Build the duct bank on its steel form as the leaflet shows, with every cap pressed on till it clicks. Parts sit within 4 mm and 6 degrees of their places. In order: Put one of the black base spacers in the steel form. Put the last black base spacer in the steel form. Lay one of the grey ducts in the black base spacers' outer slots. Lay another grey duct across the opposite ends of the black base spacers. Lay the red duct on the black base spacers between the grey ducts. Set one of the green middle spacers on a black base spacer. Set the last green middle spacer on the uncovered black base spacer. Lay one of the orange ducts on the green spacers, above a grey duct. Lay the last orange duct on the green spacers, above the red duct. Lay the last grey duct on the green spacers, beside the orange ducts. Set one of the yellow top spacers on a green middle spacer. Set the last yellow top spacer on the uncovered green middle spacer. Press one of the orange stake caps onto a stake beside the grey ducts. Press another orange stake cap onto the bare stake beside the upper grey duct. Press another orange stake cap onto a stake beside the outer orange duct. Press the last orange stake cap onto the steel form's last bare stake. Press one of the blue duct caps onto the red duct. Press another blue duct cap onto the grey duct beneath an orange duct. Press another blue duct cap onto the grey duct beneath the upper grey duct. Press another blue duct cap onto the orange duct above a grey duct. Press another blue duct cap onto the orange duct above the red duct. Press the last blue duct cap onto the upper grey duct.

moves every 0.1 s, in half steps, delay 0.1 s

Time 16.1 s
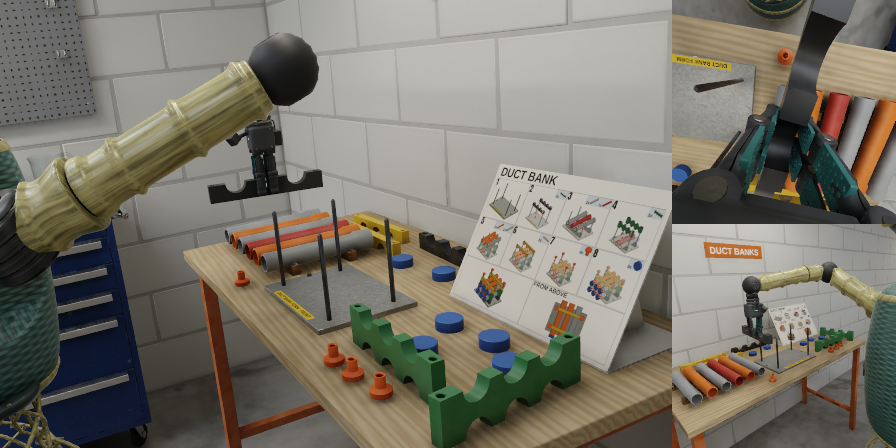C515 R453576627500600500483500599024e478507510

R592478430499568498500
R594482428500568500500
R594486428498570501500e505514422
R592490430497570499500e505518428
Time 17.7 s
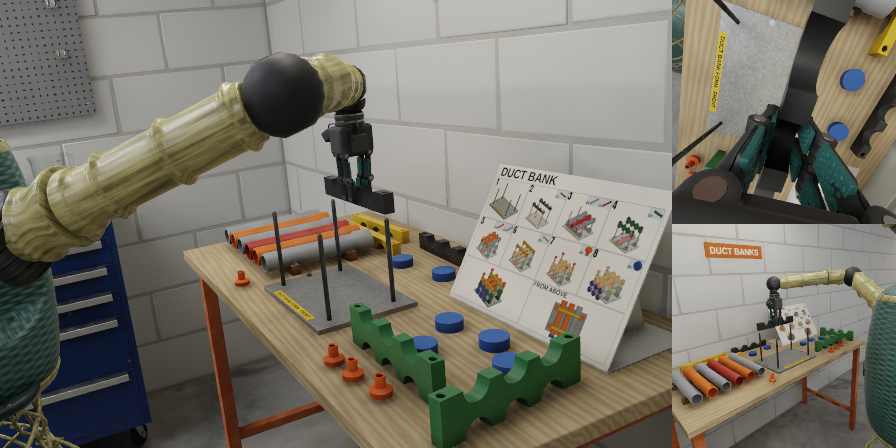C515 R502578590500600499590500544024e480515472

hold
hold
R498496501
R496496501
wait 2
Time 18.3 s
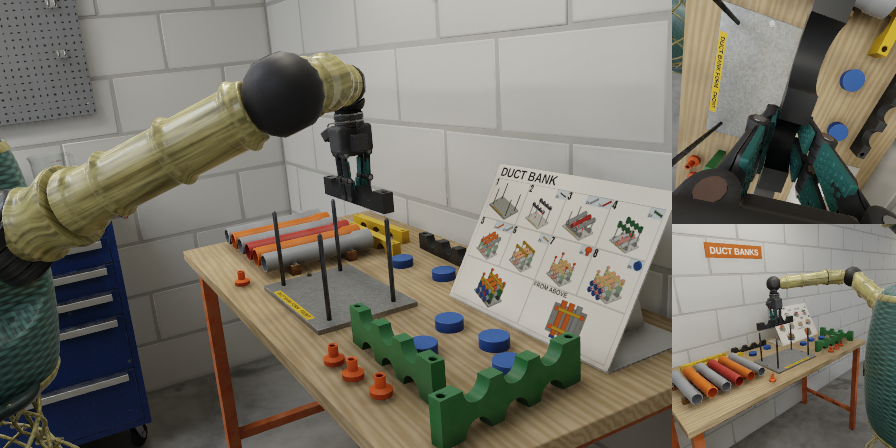C515 R502578590500600499590500545024e480515472

hold
R499508503
R499520504
R499528503500502500500
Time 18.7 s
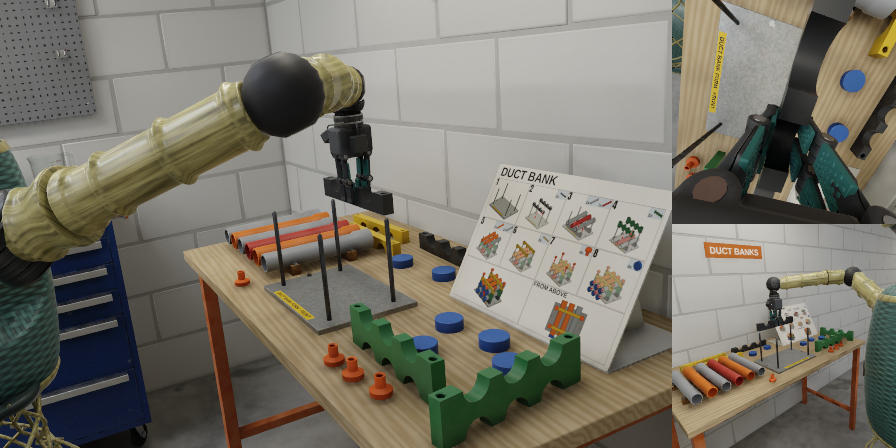C515 R502580591500600499590500545024e480516473

R498532501
R498546501
R498562501
R500576500
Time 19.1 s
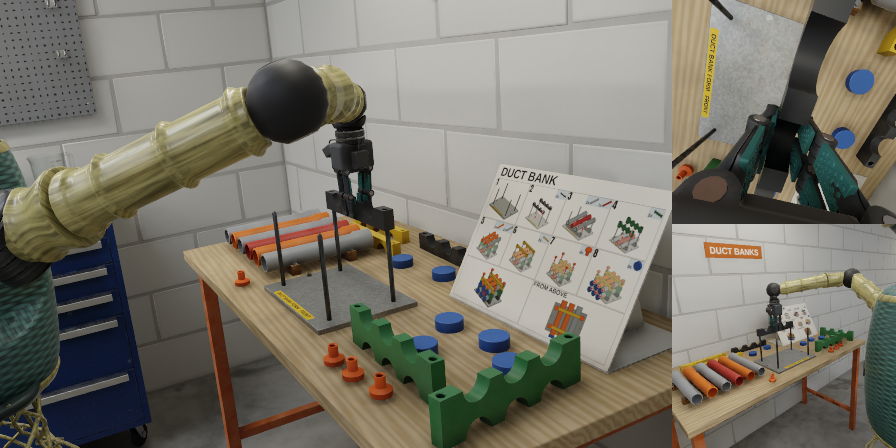C515 R502591591500600499590500544024e481519473

R499586498
R498590501
R498588501502500499500
R498580501
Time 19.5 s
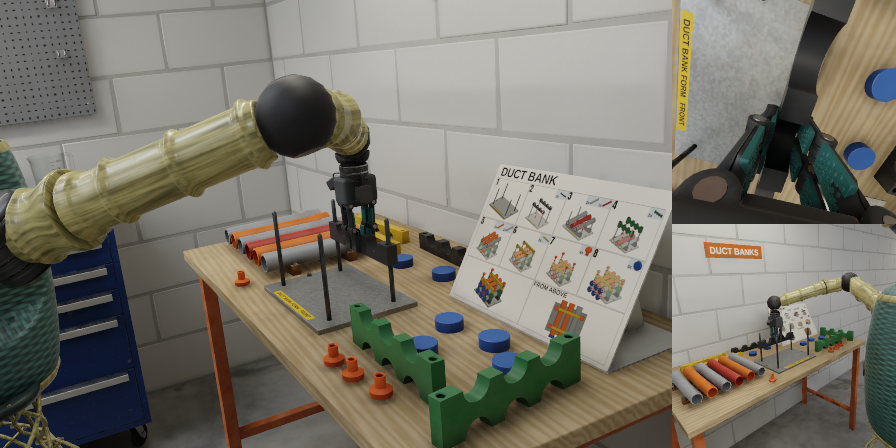C515 R502611591500600499590500544024e484525475

R500570500e510532505
R498552501e508526506
R498540501e504514507
R498526501
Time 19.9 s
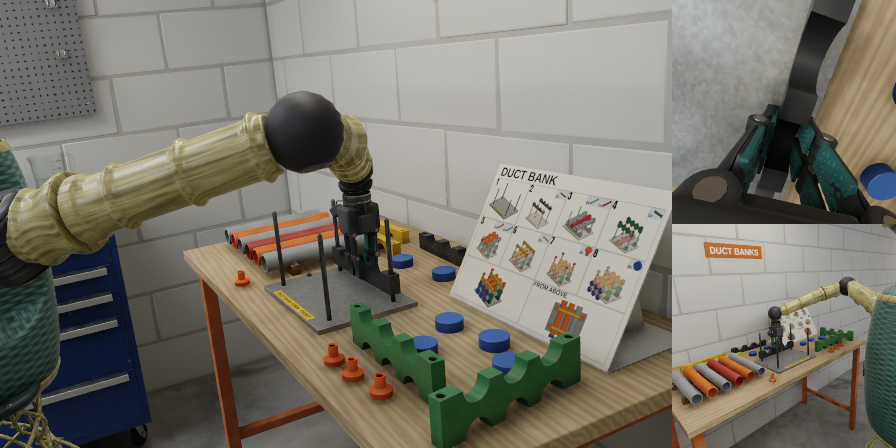C515 R502624591500600500590500544024e485530477

R497518499
hold
R498502501500500500522
hold
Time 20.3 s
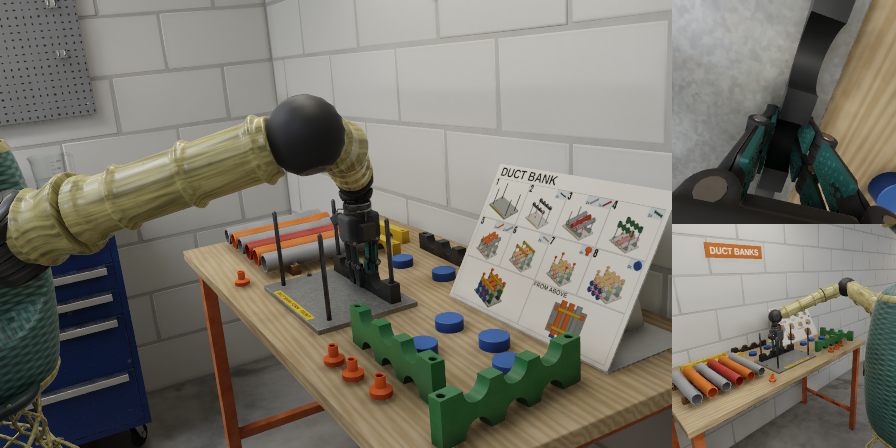C515 R502627591500600500590500544025e486530478

hold
R500498500
hold
hold
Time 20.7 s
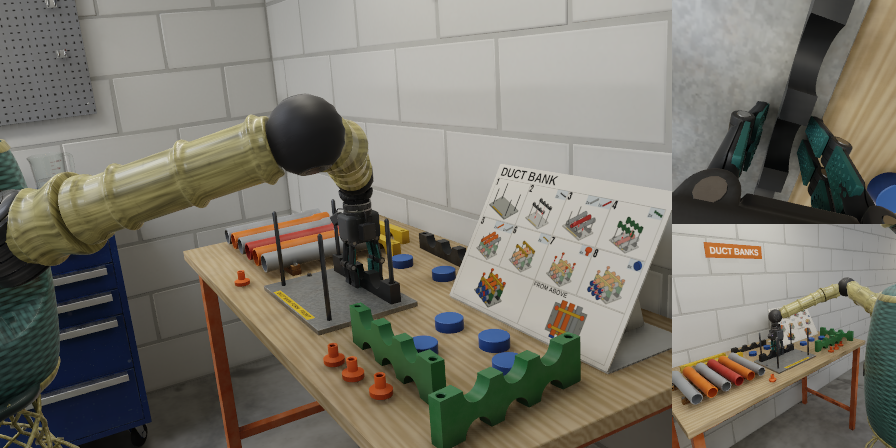C515 R502627591500600500590500544046e486530478

hold
R498480501
R498458501
R497444499
R497442499
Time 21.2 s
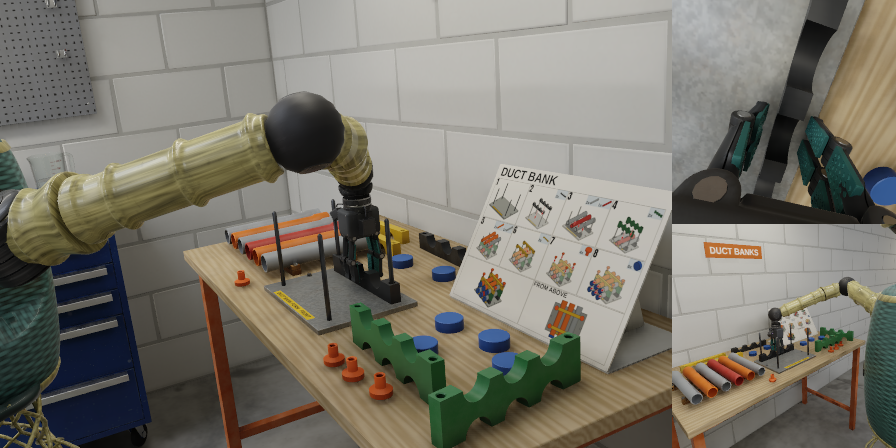C515 R502621591500600500590500544046e485528476

R507446508
R524452519
R553450539500502500500
R582448554500504500506
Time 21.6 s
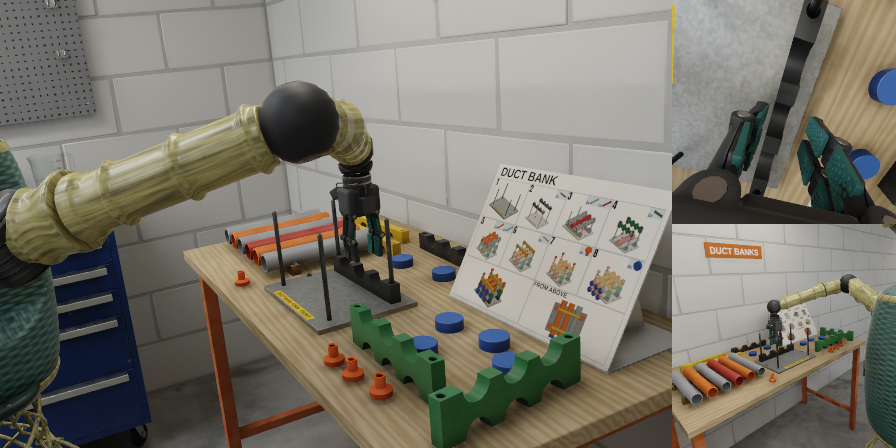C515 R506609593500600500590500544046e484524480

R599460568500504500500
R610476574
R615494577499504498500
R613506578
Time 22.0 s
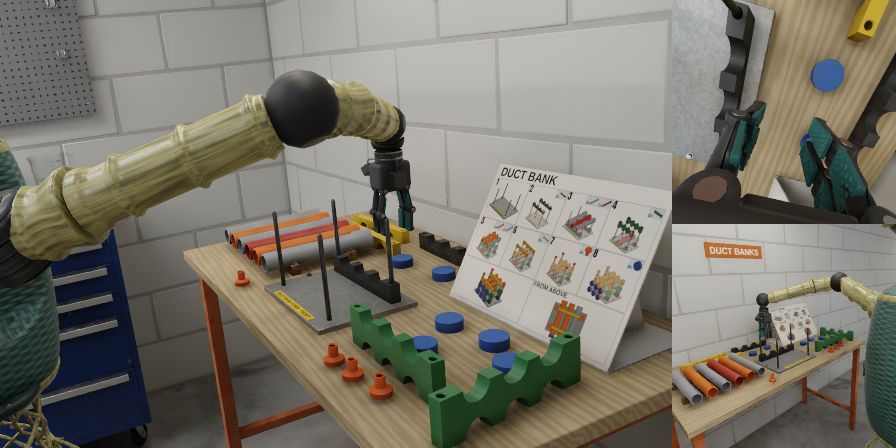C515 R525602606499600500591501542052e485522495

R606522574501504497500
R595534569
R576546556
R555550538501502496500
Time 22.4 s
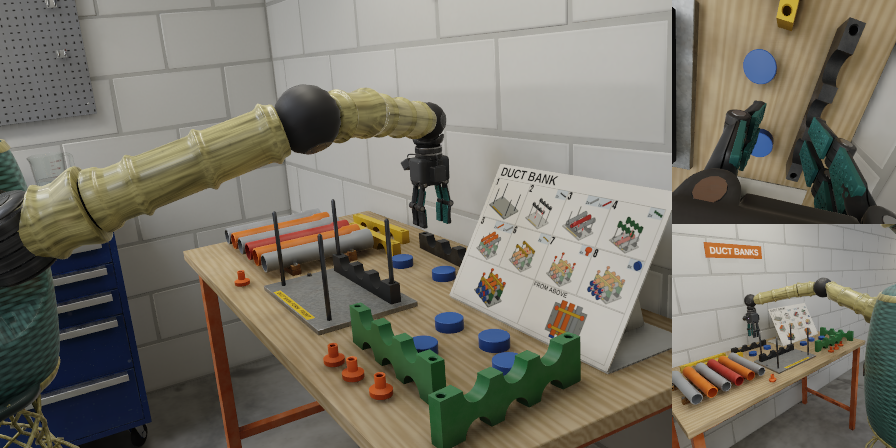C515 R551607624498600500592501539052e483533528

R533538523
R517524511
R506512504
hold
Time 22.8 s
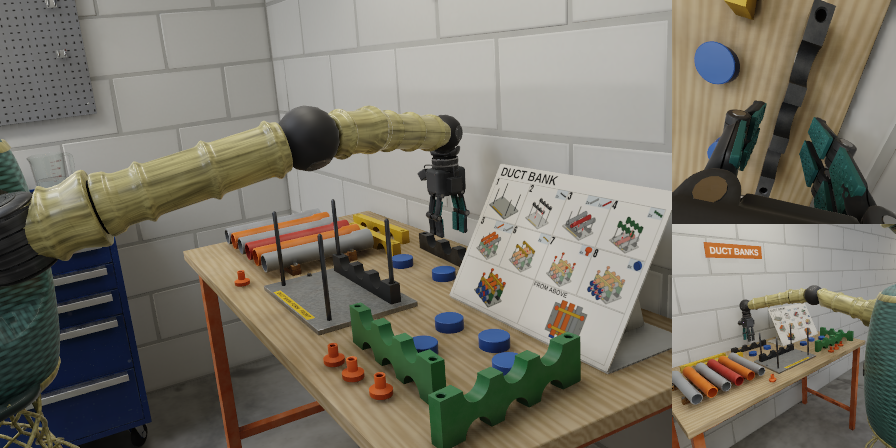C515 R557614628499600500592501538052e482539535

hold
hold
R500512500
R500528500
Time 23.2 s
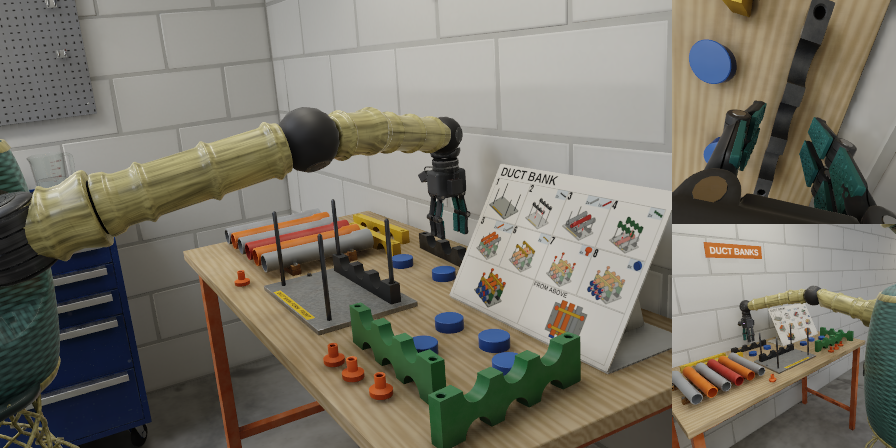C515 R557615628500600500592500538052e483540535

R501544497498502501500
R502550499
R500544500
R498534501
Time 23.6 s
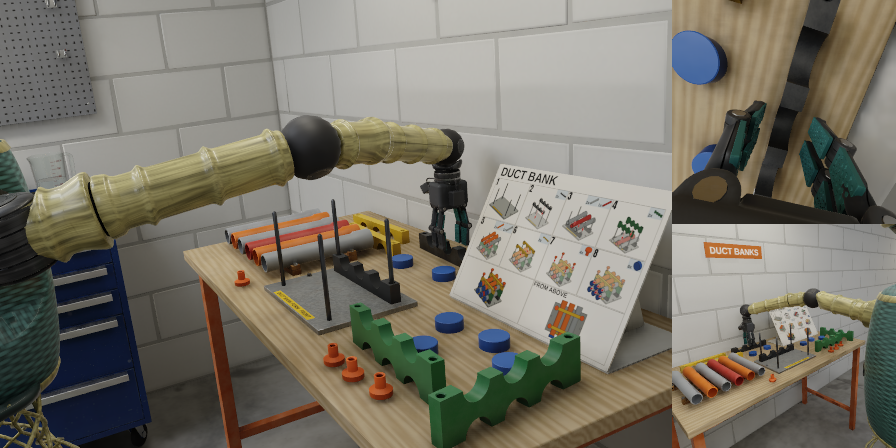C515 R558625628500600499593501538052e483545537

R498522501
R497516503
R497508503
hold
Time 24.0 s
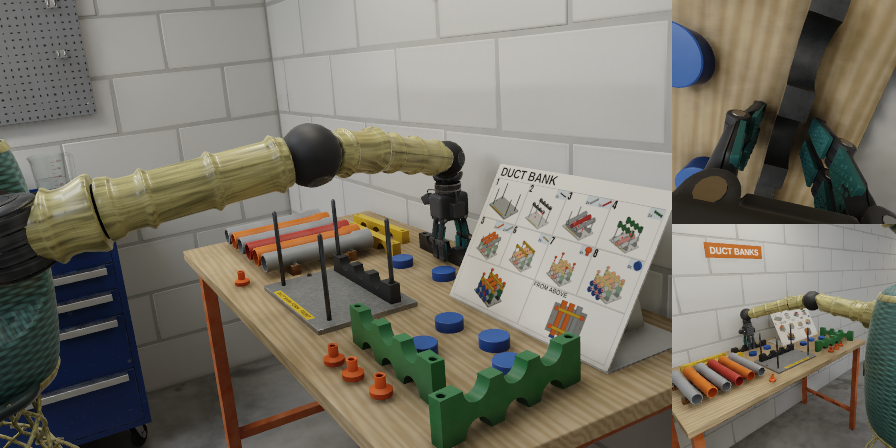C515 R558630628500600499593500538052e483547537

hold
R498498501500500500464
hold
hold
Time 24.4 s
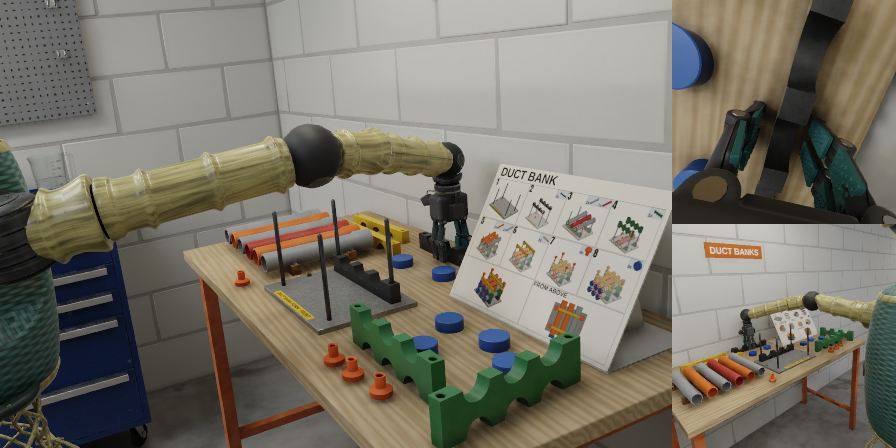C515 R557630628500600499593500538046e483547537

hold
hold
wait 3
R500482500
R500464500
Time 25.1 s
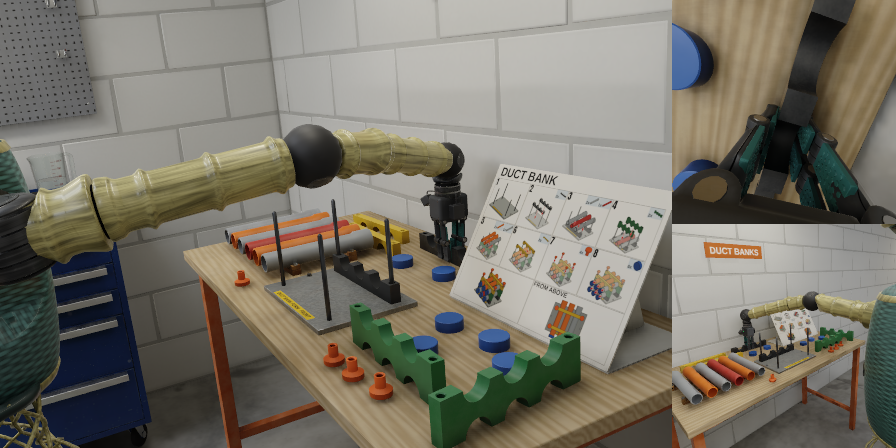C515 R557630628500600499593500538024e483547537

R495450498
R485442493
R471420484500498500500
R458400476
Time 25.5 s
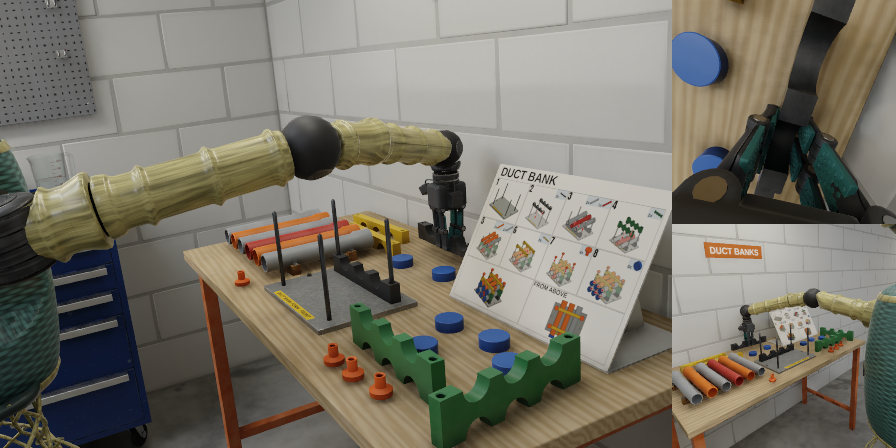C515 R556619627500600499593500538024e483538531

R442390467500498500500
R431392460
R421400453501498502500
R414410447499498503500
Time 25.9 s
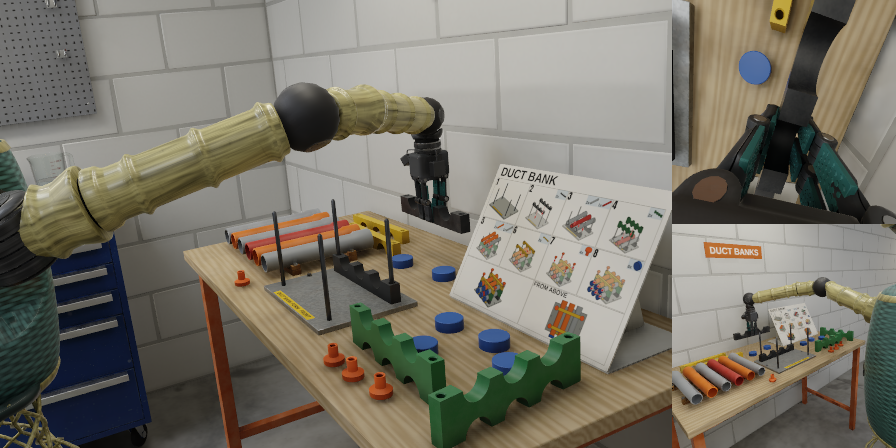C515 R543597620501600500592499539024e484522512

R406424441499498503500
R400434441
R396444436499498503500
R391452436
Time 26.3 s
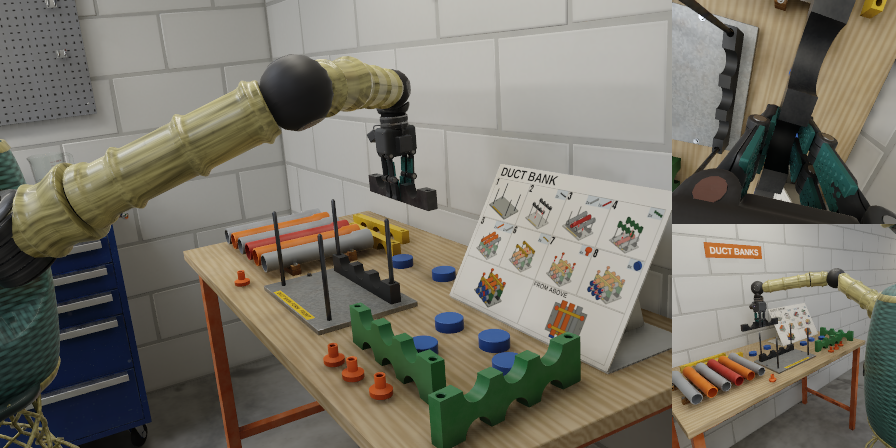C515 R522581607501600500592499540024e482514490

R388460432499498504500
R387466435
R386474433497498503500
R386484433
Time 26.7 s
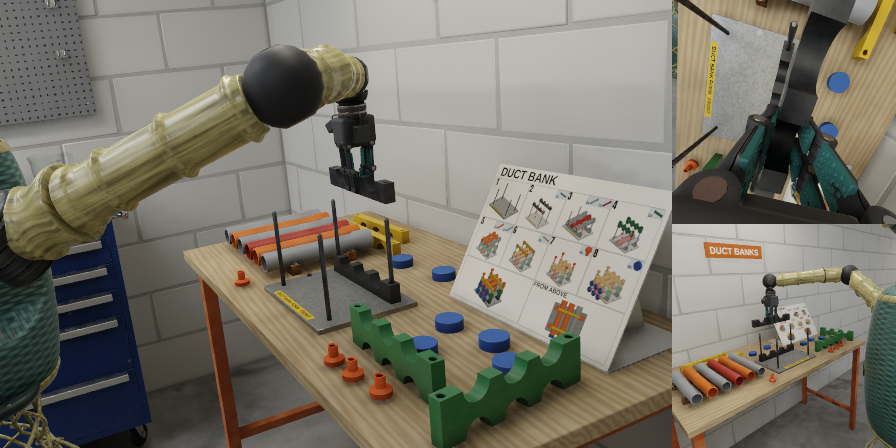C515 R498573592501600501591499541024e479512471

R389496436499498503500
R397508440499496503500
R420520451
R440530466
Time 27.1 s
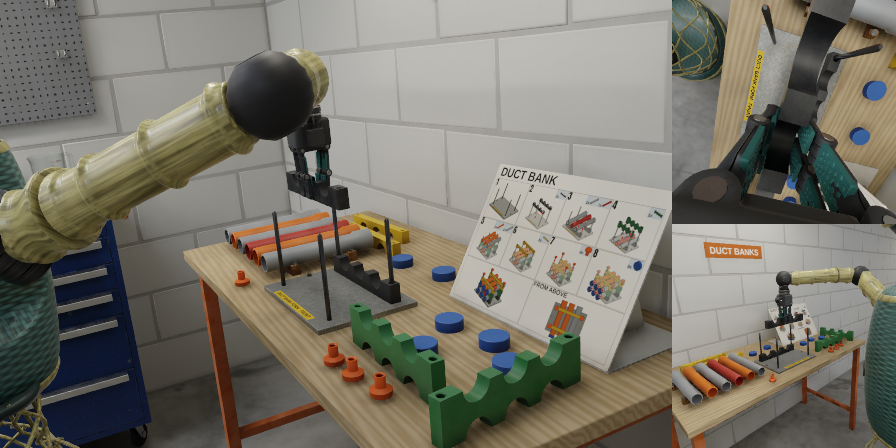C515 R476573579501600500590499543024e476516457

R461526478
R477518487
R489508493
hold
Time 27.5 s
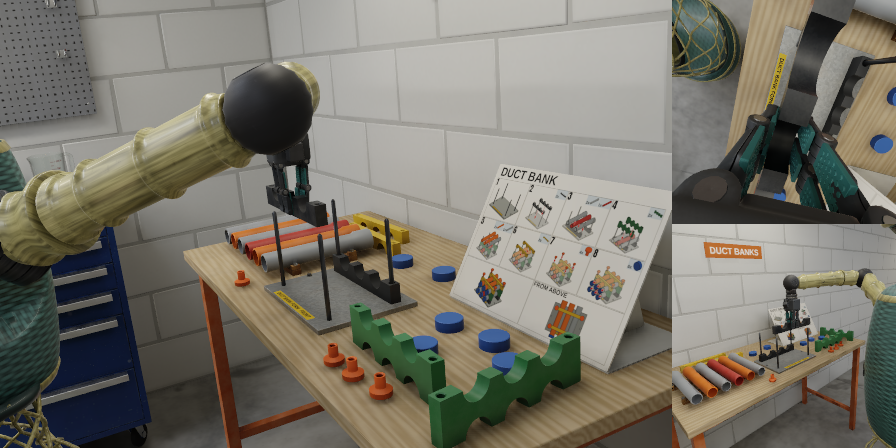C515 R468578574500600500590500544024e476519454

R499498503
hold
R498500501
R498508501
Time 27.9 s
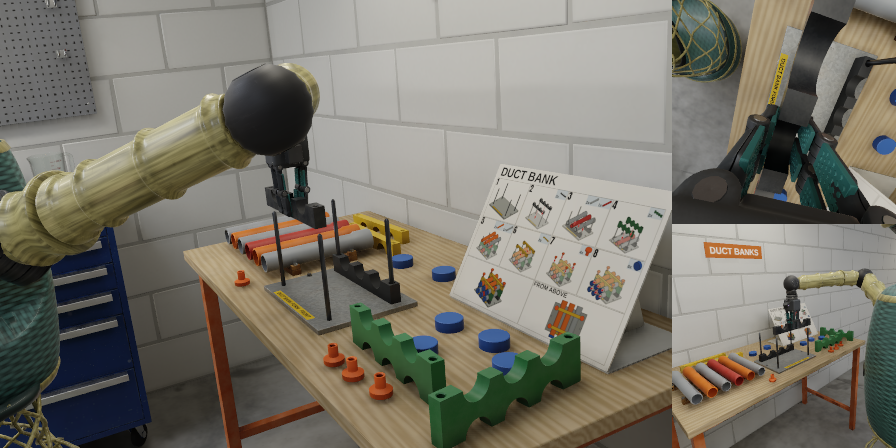C515 R468578574499600500590501543024e476519454

R499520503500498500500
R499528503
R498534501
R498546501
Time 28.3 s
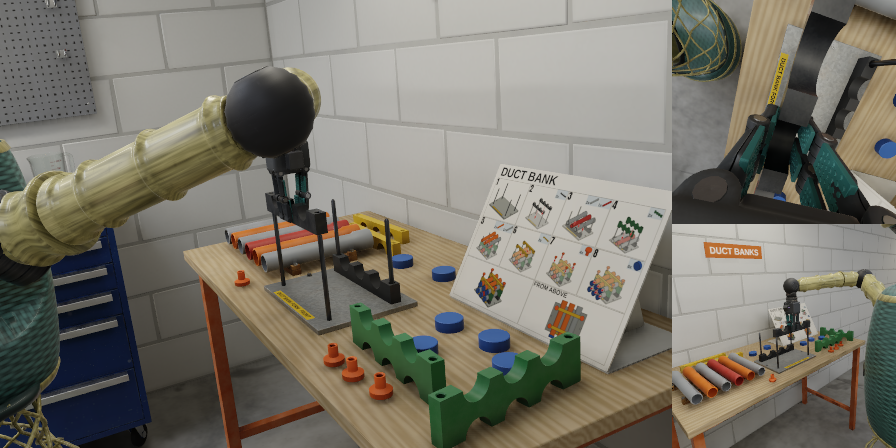C515 R468583575499600499590501544024e477520455

R498560501
R500576500e511530502
R500586500
R498592501
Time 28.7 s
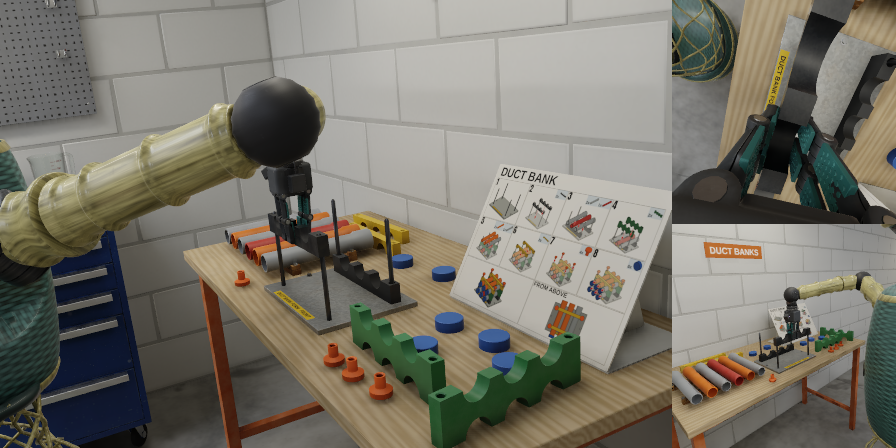C515 R468598574499600499590501544024e479525456

R498588501
R498580501
R498572501
R499554503
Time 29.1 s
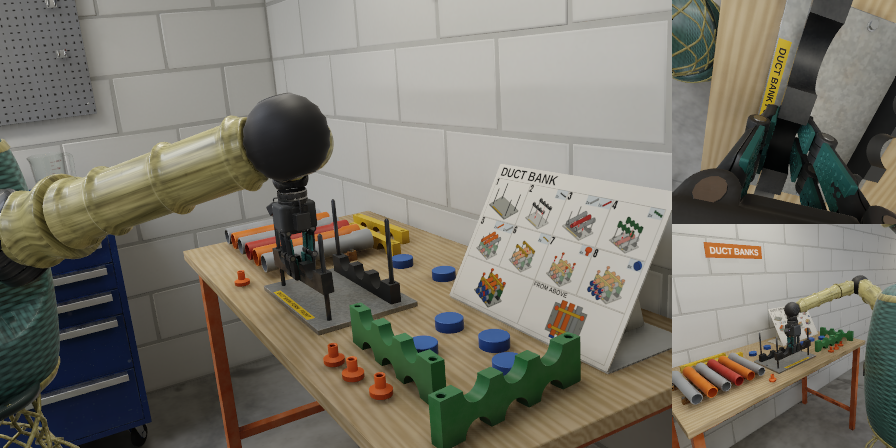C515 R468617574499600499590501544024e481530459

R499540503
R499526503
R499520503
R499510503
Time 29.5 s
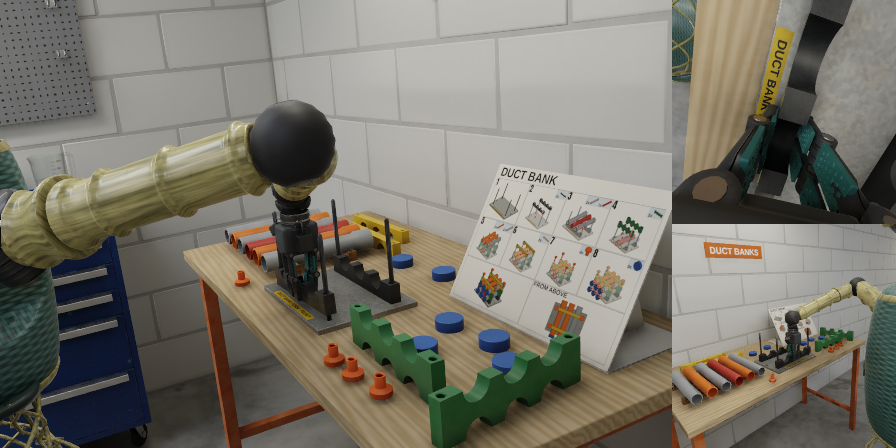C515 R468626574499600500590501544024e482531461

R500504500499500498522
R500500500497500499500
hold
hold
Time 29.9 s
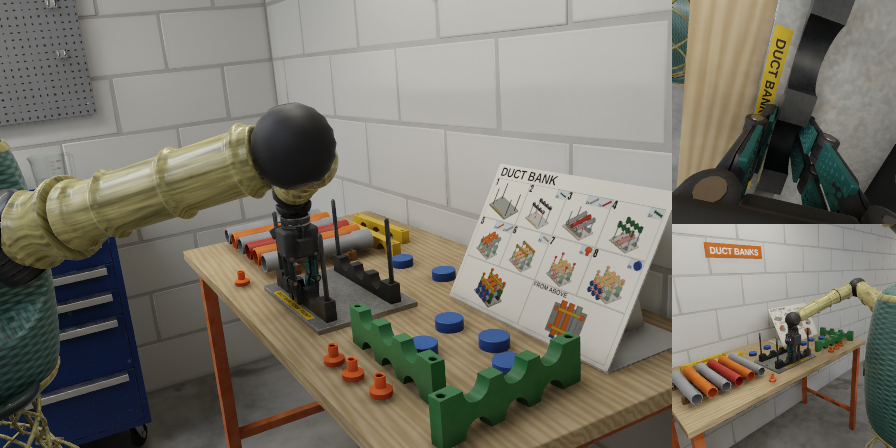C515 R468627575499600500590501544036e482532461

R499498498
hold
hold
R498500501
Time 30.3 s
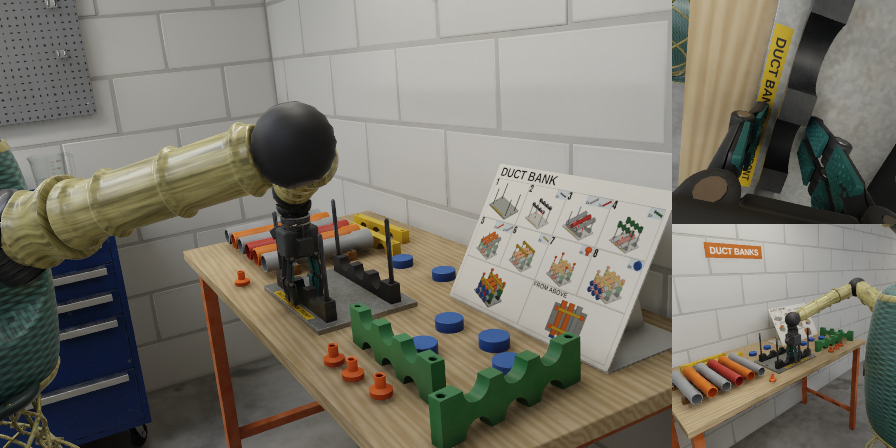C515 R468627574499600500590501544046e482531461

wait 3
R499480503
R498460501
R500446500e494494483
R498444501
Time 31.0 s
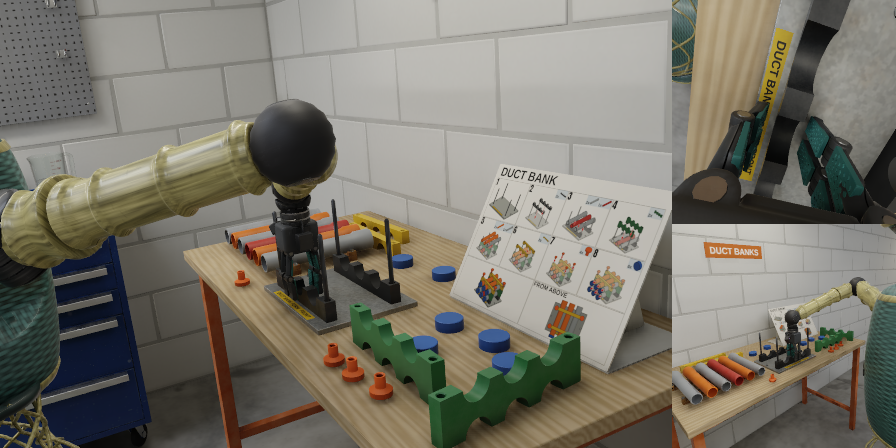C515 R468623574499600500590501544046e482530460

R488456502
R467466503
R432462506
R405450513
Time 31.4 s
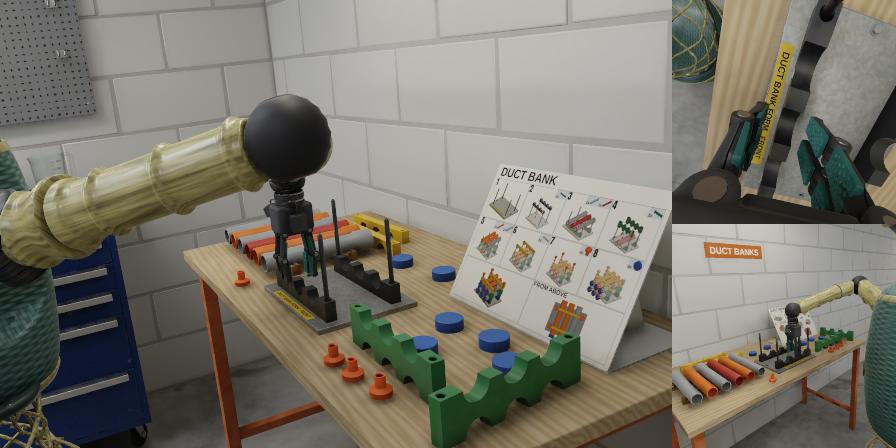C515 R465613575499600500590501544046e481528458

R390444529
R387444547
R392448568e495430603
R401454587501500502507
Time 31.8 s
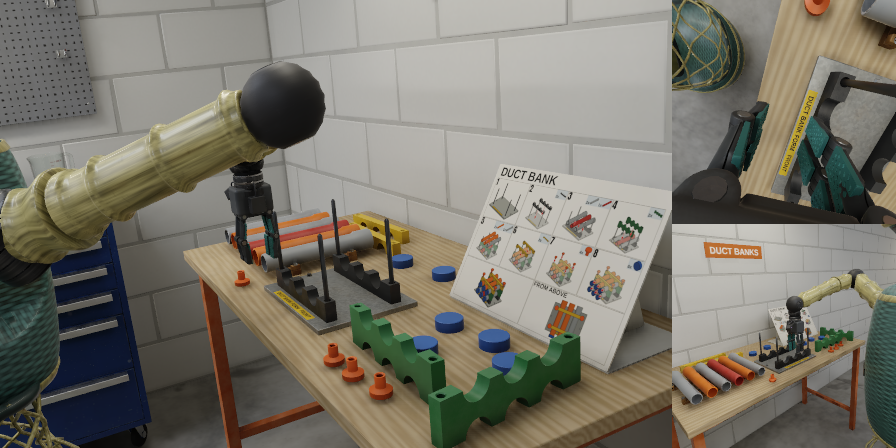C515 R440600582500600500590500544046e479512475

R412462602
R424468612501502502500
R436476621501504502500
R447482630501508502500
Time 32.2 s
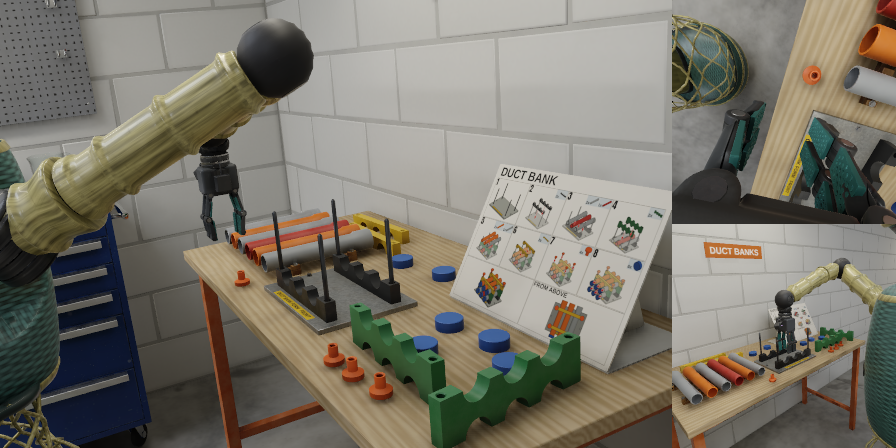C515 R424593601500600499590500544053e476501498

R457488635501518502500e464478635
R466490634503530501500e461486627
R474494634502540499500
R479498638502548499500
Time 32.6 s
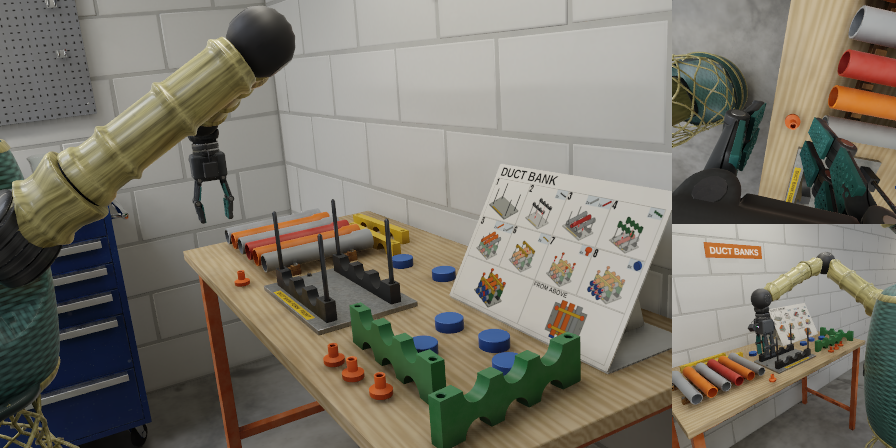C515 R414589633499600499596501527053e465494535

R486506640502554499500
R495510639502556499500
R505514640504558499500
R516518638504558499500
